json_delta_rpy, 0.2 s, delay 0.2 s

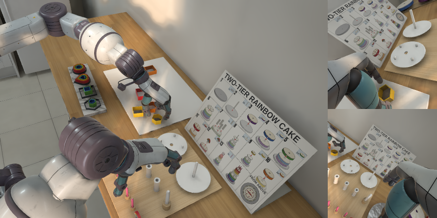R 518 -583 1126, 0 0 -100, 100 0 0, 119, tips 21 -14 152, 30 130 154, 6 130 155. L 777 -240 907, 1 -2 -100, -68 73 -2, 32, tips 22 -22 153, 22 -94 155, 9 -54 93. Base. Camera 339 -887 1711, 42 58 -70, 84 -54 6

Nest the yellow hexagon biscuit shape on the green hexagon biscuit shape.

{"left": {"position": {"x": 0.2, "y": -0.3, "z": -0.9}}}
